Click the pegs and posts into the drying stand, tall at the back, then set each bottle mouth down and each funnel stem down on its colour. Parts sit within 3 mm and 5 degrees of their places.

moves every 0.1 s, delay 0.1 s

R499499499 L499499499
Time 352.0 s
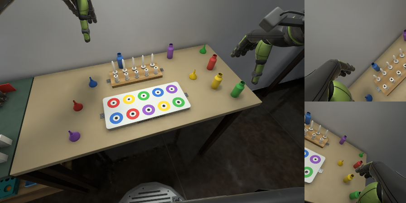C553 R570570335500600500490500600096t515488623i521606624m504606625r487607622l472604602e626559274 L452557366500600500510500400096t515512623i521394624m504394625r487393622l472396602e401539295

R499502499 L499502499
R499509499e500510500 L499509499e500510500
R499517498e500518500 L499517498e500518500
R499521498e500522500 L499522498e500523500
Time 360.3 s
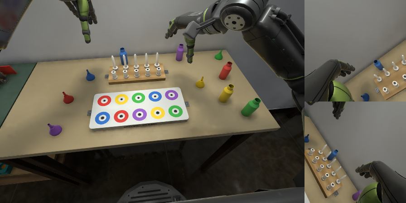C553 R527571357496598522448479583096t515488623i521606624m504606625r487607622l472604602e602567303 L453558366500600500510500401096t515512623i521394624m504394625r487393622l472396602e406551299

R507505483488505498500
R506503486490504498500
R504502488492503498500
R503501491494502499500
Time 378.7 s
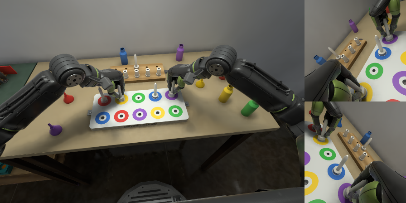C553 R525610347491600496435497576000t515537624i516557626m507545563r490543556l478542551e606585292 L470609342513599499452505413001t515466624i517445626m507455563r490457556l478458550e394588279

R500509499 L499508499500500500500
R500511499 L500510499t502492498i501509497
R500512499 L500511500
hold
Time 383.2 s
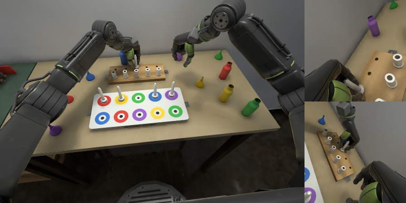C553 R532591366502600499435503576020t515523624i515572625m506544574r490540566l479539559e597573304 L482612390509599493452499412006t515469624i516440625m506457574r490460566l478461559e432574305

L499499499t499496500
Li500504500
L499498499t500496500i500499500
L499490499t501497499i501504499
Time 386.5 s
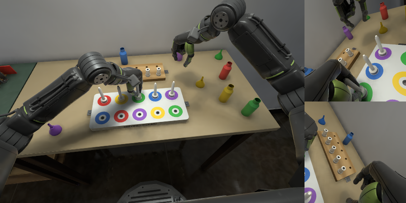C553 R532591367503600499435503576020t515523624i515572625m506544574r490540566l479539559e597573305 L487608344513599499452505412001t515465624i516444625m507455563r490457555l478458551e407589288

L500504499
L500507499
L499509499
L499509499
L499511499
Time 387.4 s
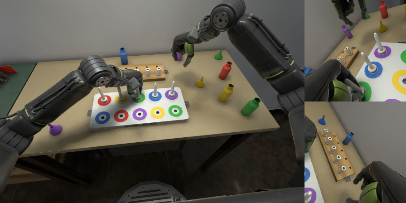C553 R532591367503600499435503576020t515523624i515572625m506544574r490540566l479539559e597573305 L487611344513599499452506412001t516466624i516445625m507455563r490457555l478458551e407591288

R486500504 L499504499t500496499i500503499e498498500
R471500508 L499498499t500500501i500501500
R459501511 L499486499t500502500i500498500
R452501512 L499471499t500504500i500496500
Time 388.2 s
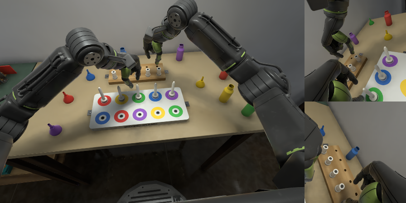C553 R504595376503600498435503576020t515523624i515572625m506544574r490540566l479539559e575572315 L484593347511599499452505412019t515477624i515432625m507455566r490459559l478460553e407581293

R492538502 L464494537500500505500m500501507r500501505l500501504
R498531499e502514494 L464498537501500505500l501501504
R501517498 L465503535501500505500l500499503
L467510533501499505500m500500502r500500502l501500502
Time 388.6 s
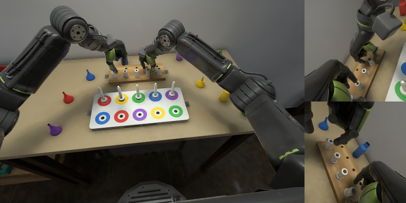C553 R500611376503600498435503576020t515523624i515572625m506544574r490540566l479539559e571579313 L468591363504600499451501413020t515478624i515429625m507457573r490460564l479461558e405575294

L476523524501499504500l500500501
L487534513501500502500
L494536505
L498531501501500501500
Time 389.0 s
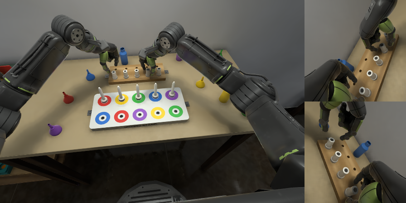C553 R500611376503600499435503576020t515523624i515572625m506544574r490540566l479539559e571580313 L459603372500600499452499412020t515478624i515429625m507457574r490460566l478461560e405576293

L500518499
hold
hold
L501499499
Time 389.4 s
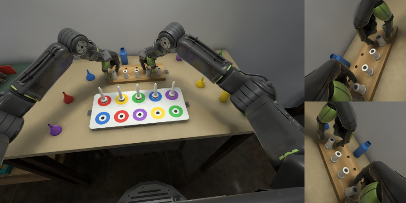C553 R500611376503600499435503576020t515523624i515572625m506544574r490540566l479539559e571580313 L458610372499600500452499412020t515478624i515429625m507457574r490460566l478461560e405581292

hold
L502499499
R501499500
L502499499
hold
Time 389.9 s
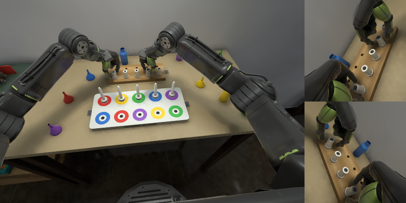C553 R501611377503600499435503576020t515523624i515572625m506544574r490540566l479539559e571580313 L459610372499600500452499412020t515478624i515429625m507457574r490460566l478461560e405581292

hold
hold
R500503498t500505500i500496500 L500502499t500496500i500504500
R500506498501500500500 L500505500
R501506499t500505500i500496500 L500505500
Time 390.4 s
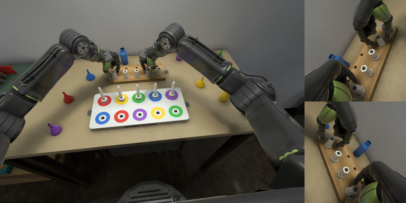C553 R501612376503600499435503576017t515525624i515570625m506544574r490540566l479539559e571580313 L459611373499600500452499412017t515476624i515430625m507457574r490460566l478461560e405581292

R501503499t500505500i500495500 L500502499t500497500i500504500
R501501499t500504500 L500501499t500497500
Rt500504500i500495500 Li500504500
Rt499504500i500495500 Lt499497500i500504500
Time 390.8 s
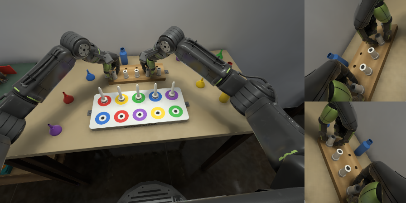C553 R501614376503600499435502576009t515531624i515565625m506544574r490540566l479539559e572581312 L459612373499600500452499412012t516472624i515435625m507457574r490460566l478461560e406582291

Rt499504500i500495500 Lt499497500i500504500
Rt500505500 Lt499497500i500504500
R500497499t501504499i501496499 L501497499t500497500i500504500
R500489499t501508497i501492497m500500497r500501498l500500498 L500488499t500496500i500504500
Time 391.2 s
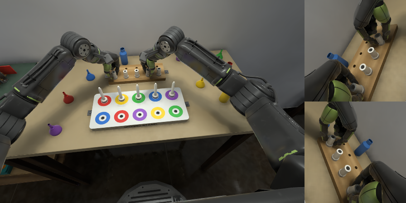C553 R501614376503600499435502576005t515533625i515562626m506544574r490540566l479539559e572581312 L459612373499600500452499412007t515469624i515439625m507457574r490460566l478461560e406582291

R500477499t502509496i502490496r500500497l501500497 L500476499t500498499i500502499
R501462498m500500497 L500462498t501494498i501506498m500500498r500499498l501500498e499481508
R501453496t501511497i501490497m500500497r500500497l501501497 L501454496t501491497i501509496m500500497r500500497e498476509
R503452487i501491498m500500497r500500497 L499453485i501508497l501499497
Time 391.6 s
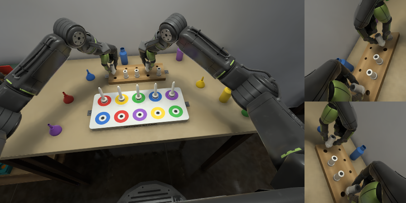C553 R501602376502600500435502576004t515533624i516560625m506544571r490540563l479539557e572577314 L459600372499600500452500412005t515468624i516440625m507457574r490460565l479461559e405577293

R505457476m500500497l500500498 L499459472t501491498i501508498m500500497r500500497
R508472461m500500497r500500497l500500498 L498475458500500499500m500500497r500500497l501500497
R510489450500500501500e524504492 L498490448m500500497r500500497l500500498
R511499445500500501500t502510497i502489497m500500497r500501497l500501498e527508489 L497498444500500500500i501509497m500500497r500500497l500500498
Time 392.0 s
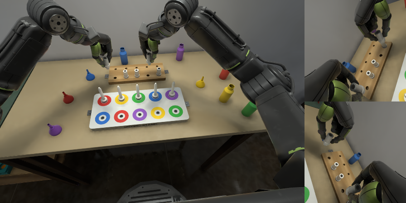C553 R503586363502600500435501576004t515534624i516561626m506544568r490540560l479540554e575571315 L458586359500600501452501412004t515468624i516440625m507456570r490460561l479461556e399571291

R511501444500500501500 L497500444500500500500m500500497r500500497l500500498
R511502444m500500497l500501498 L497501444500500499500
R510504446m500500497r499501499 L498502445500500499500m500500497r500499498l500499498
R509512451499499501500 L498510450
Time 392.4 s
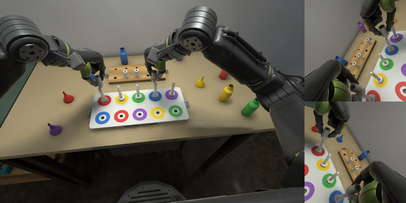C553 R507587340501600502436499577004t515534624i516561626m506544565r490541557l478541552e586574310 L456586335500600503452503412004t514468624i516441625m507456567r491460558l479460553e388574280

R508521460 L498520459m500500497
R506530474499500500500m500501500r500501499l500501500 L499530474m500499498r499499499l500499499
R503536488 L500535488500500499500
R500535496 L501534497
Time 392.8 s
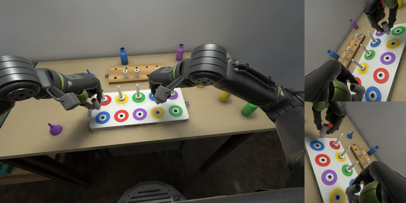C553 R510597326500600502435499576004t515534624i516561626m506545563r490542556l478542551e593581305 L456596320501600503452503412005t514468624i516441625m507456564r490459557l478459552e381577268

R500529499 L501530499t502491498m499499499r500498499
R501516499 L500517499
R501505499
hold
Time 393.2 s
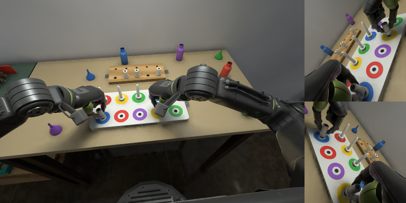C553 R510608325501600501435500576004t515534624i516561626m506545563r490542556l478542551e595587299 L456607320501600503452503412005t515468624i516441625m506454563r490457556l478459551e380582262

hold
hold
hold
R501499499502500500500 L500500500498500502500
R501501499503500500500 L500501501497500503500
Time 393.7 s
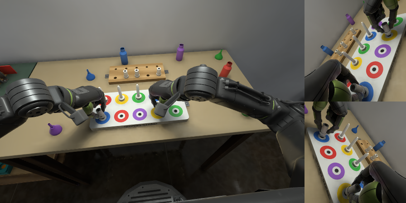C553 R510608325501600502435499576004t515534624i516561626m506545563r490542556l478542551e595587299 L456607320501600502452502412005t515468624i516441625m506454563r490457556l478459551e380582262

R502503499 L500502501
R501503499 L500503500
R500503499t503510497r500501499 L500504500
R500504499 L500504499
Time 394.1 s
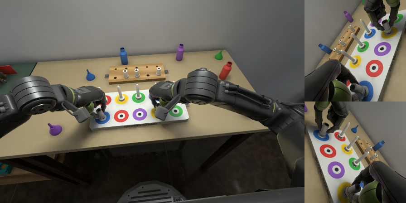C553 R510610325501600504435498576004t515534624i516561626m506545563r490542556l478542551e596588298 L455608320499600500452499412005t515468624i516441625m506454563r490457556l478459551e381582263

hold
L501501499
hold
hold
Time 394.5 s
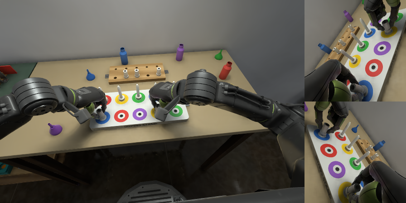C553 R510610325501600504435497576004t516534624i516561626m506545563r490543556l478542551e596589298 L455609321499600500452500412005t515468624i516441625m506454563r490457556l478459551e381582263

R501503499 L500503499
R501506499 L501506499
R500507500500500500500 L501507499
R500508500 L501508499
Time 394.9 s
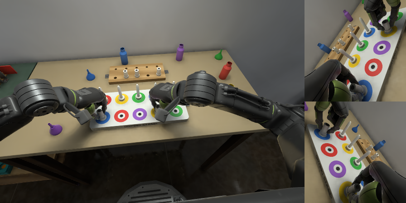C553 R510611325500600504435497576004t516534624i516561626m506545563r490543556l478542551e596589298 L455610321499600501452500412005t515468624i516441625m506454563r490457556l478459551e381583263

R501509500 L500509499t502491497i501507498
R501510500 L500510499
hold
hold
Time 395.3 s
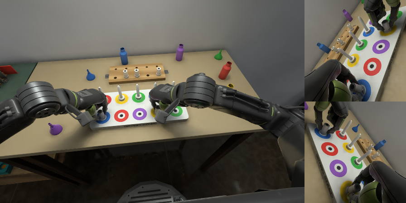C553 R510613326500600505435496576004t516534624i516561626m506545563r490543556l478542551e597590297 L455612321499600501452500412005t515468624i516441625m506454563r490457556l478459551e380583263

hold
R500502500t501505499i501495498 L500502499t501495499i501503499
R500498500t500499500i500499500 L500498499t500501500i500501500
R500497500t500498500i500502500 L500497500t500503500i500498500
R501495499t500496500i500504500 L500495499t500504500i500496500
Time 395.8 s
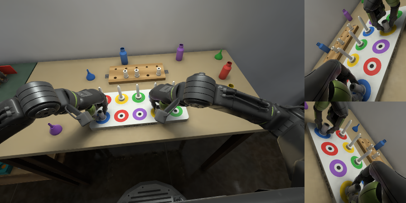C553 R510613325501600504435497576005t516533624i516561626m506545563r490543556l478542551e596590297 L455611321498600500452500412006t515468624i516440625m506454563r490457556l478459551e381583262

R501483499t500490500i500511500m500500502r500499502l500499501 L500485499t500508500i499490500m500500502r500501502l500501502
R501470499t499490500i499509500m500499506r500496503l501498505 L501473499i499490500m500502506r500500504l500501504
R501459503t499493500r500499505l500499503 L501462501m500501504r500501504l500501503
R501455511t499498500m500500506r500499503l501499506 L502457506m500501507r500503504l501501505
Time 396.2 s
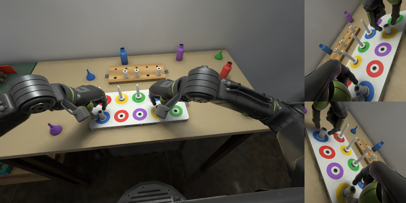C553 R510606325501600504435497576018t516524624i516570626m506545565r490542557l478541553e595587300 L455605321499600500452500412017t515476624i515432625m506455565r490458558l478459553e381581264

R501468528499500499500m500500505r500501505 L507466521m500499504r500503504
R502484544m500499504r500499505l501499504e495484510 L512479536m500499504r500501505l501501504
R502494552499500500500i500499500m500499503r500499505 L514491544m500500502l500500502
R502498554499500500500r500500502 L515497547m500500502r500500502
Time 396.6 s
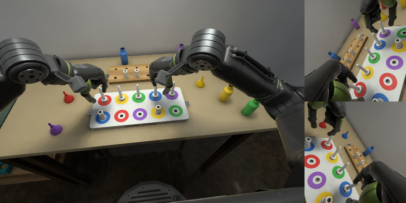C553 R511592337501600503435499576021t515522624i515572626m506544572r490541563l479540558e592578306 L458591330499600500452499412021t515478624i515428625m506455571r490460563l479461558e387577277

R502499553499500499500r500500501 L515499546r500500501l500500501
R502500553 L514498546m500500502r500500501
R502504552500500500500 L514499546
R502511548500501500500 L514501547
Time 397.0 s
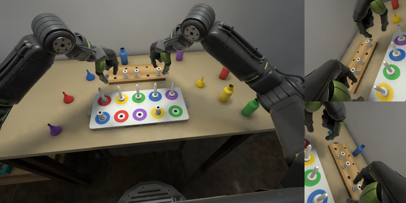C553 R512592361502600500435502576020t515522624i515571626m507543574r490540566l479539559e586575310 L464591350499600499452498412021t515478624i515428625m506456573r490460566l479461560e399576289

R502524536 L513507544e526493520
R501535521501500499500 L512514539m500500501
R501538508 L508525527
R500531501 L504534515
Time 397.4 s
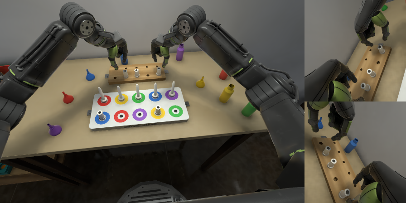C553 R513602377502600498435503576020t515522624i515571626m507543574r490540566l479539559e580576312 L470594370499600499452498412021t515478624i515428625m506456574r490460566l479461560e410573298

R500518499 L501535505501500499500
L499529500
L499516499501500500500
hold
